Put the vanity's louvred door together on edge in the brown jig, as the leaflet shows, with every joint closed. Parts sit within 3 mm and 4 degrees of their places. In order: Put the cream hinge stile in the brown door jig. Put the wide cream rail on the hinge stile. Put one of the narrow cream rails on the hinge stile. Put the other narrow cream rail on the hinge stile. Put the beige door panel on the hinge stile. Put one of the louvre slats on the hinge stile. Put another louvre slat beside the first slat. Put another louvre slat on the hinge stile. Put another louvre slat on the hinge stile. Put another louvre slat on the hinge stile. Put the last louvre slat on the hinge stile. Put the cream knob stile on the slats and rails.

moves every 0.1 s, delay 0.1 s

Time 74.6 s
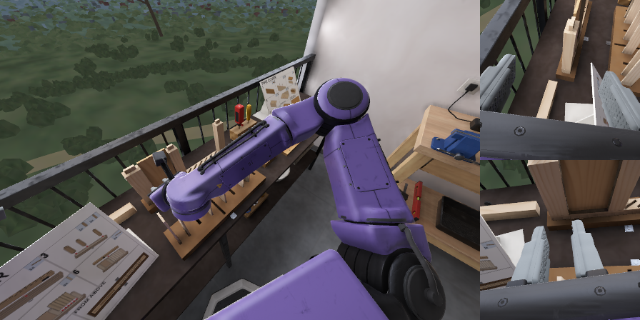C546 R442603315436558550563502578028e550542323 L369578294543549576581515444094e377579180

R498510460
R499507476
hold
R501501497
hold
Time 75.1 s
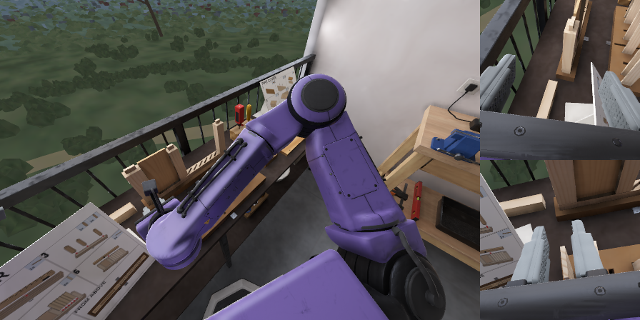C546 R441606303439557556569503572028e535538318 L369578294543549576581515444094e378579181

hold
hold
R500508499
R500516499499500500500
R499522498499499500500
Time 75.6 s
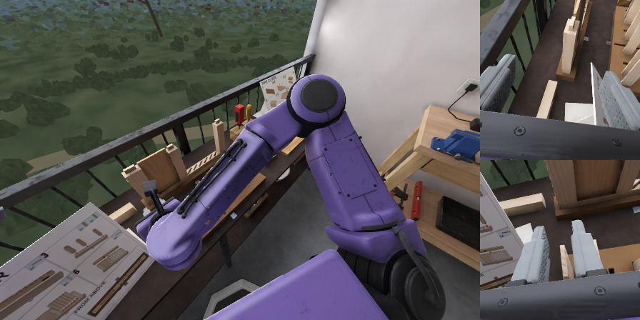C546 R441607302439557556569503572028e535538318 L369578294543549576581515444094e377579181

R499523498
R499517498
hold
hold
hold
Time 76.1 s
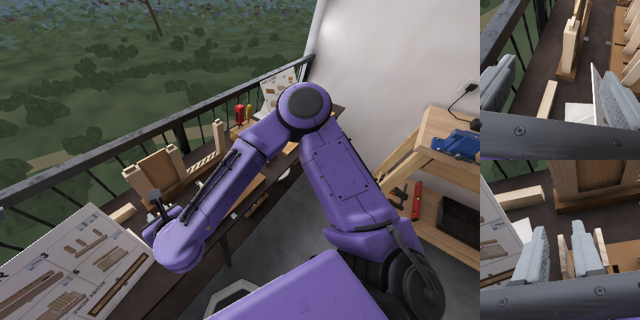C546 R441614302439557555568503573028e531542319 L369578294543549576581515444094e378579180

R501500500500500500472
hold
hold
hold
R500498500
R500490500
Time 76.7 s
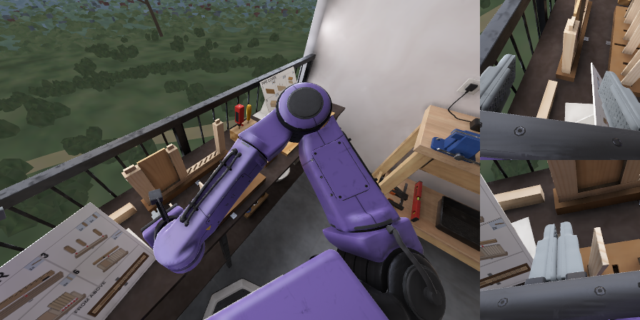C546 R441614302439557555568503573005e531542319 L369578294543549576581515444094e377579180

R500479501
R495464506500503499500
R488456513501507499500
R480464525501513499500
R477480537502518499500
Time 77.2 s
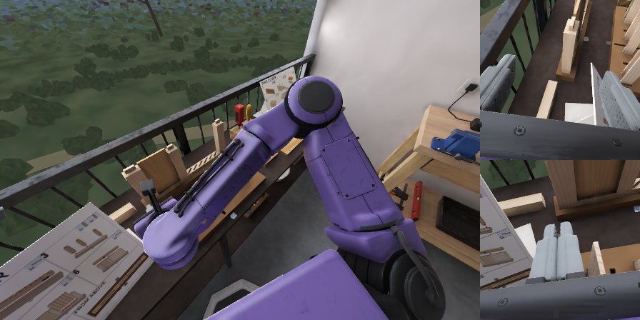C546 R439603304442558557572502570005e533537316 L369578294543549576581515444094e377579180

R485493550501522499500
R497498559501523499500
R510499565501524500500
R518500567501524500500
R521500568500524500500
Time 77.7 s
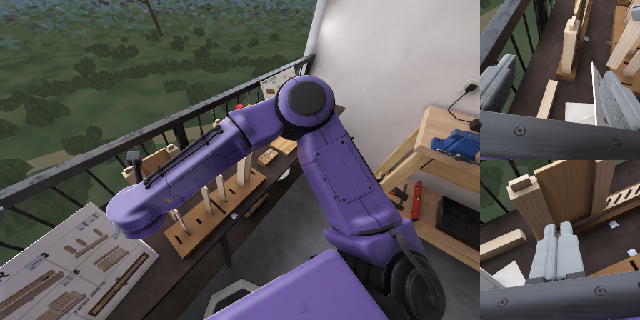C546 R435600323461558572588500548005e529538315 L369578294543549576582515444094e378579181

R520500568500524500500
R519500568500524500500
R520500567501524500500
R520500566501524500500
R518500565501524500500
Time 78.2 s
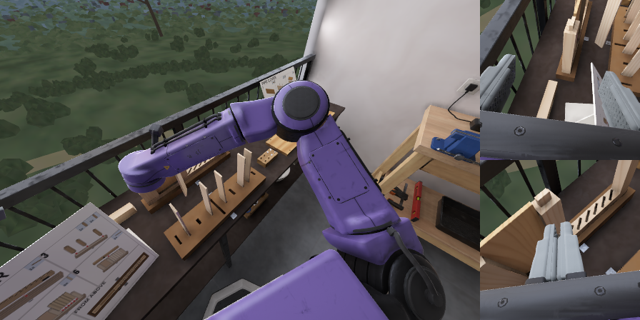C546 R444600354490558581599500512005e528542317 L369578294543549576582515444094e378579180

R505501563500522500500
R490502558500520500500
R479502545501514500500
R477501530501509500500
R483500516
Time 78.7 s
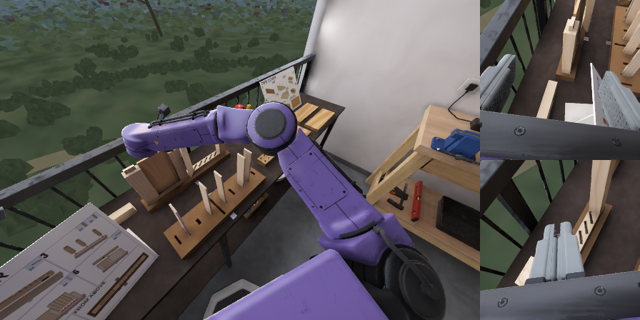C546 R444601377513558580599500484005e517551315 L369578294543549576582515444094e377579180

R492499506501502501500
hold
hold
hold
hold
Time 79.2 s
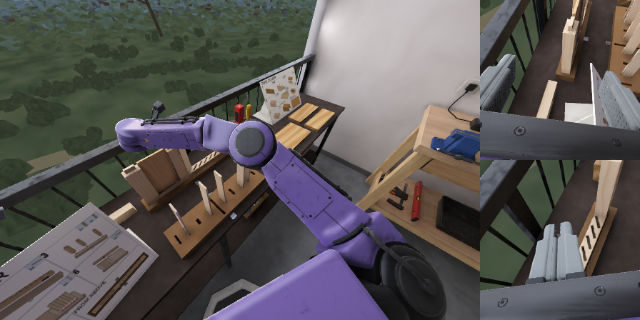C546 R440601381516558580598500480005e510556312 L369578294543549576581515444094e377579181

R499501501
R499501502
R500502503
R500504502
R500505501
